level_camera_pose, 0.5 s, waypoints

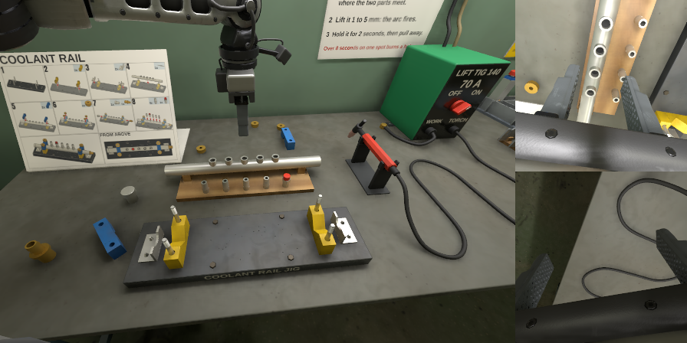R 399 185 147, 7 100 6, -66 0 75, 110. L -33 238 416, 0 100 0, 9 0 -100, 46. Base. Head 14 43. Camera 402, 0 68 74, 100 0 0
R600546287507600506434500575110 L492559354500600500509500400046 B500500500 E500500

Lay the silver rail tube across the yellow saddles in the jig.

L492591354500600500510500400046
